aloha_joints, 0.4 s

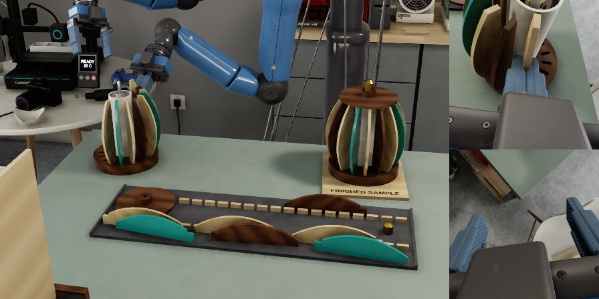R joints -28 58 55 33 -104 -105, 599 199 1071, -17 50 -85, 61 73 31, 94. L joints -3 -2 128 -54 -97 52, 446 379 1003, 27 79 -55, 95 -33 0, 5. Torso joints 670. Base. Camera 117 1900 1593, 6 -90 -43, -100 -6 -2
[-0.046, -0.032, 2.227, -0.946, -1.698, 0.900, 0.05, -0.497, 1.009, 0.961, 0.572, -1.819, -1.831, 1.00, 0.670, 0.000, 0.000, 0.000]

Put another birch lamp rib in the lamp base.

[-0.046, -0.041, 2.211, -0.943, -1.682, 0.920, 0.00, -0.497, 1.008, 0.962, 0.572, -1.819, -1.831, 1.00, 0.670, 0.000, 0.000, 0.000]
